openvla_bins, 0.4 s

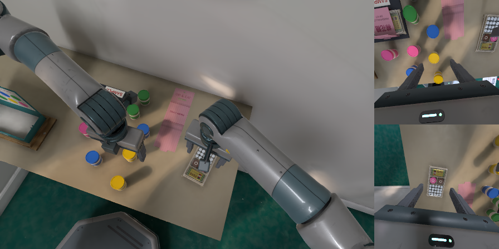R 54 98 700, -5 41 91, -88 -45 15, 88. L -181 84 684, -6 42 91, 95 29 -7, 88. Base. Camera 1566, 6 -42 -91

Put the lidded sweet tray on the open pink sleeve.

126 145 166 126 127 126 175 128 128 128 128 128 128 175 128 128 128
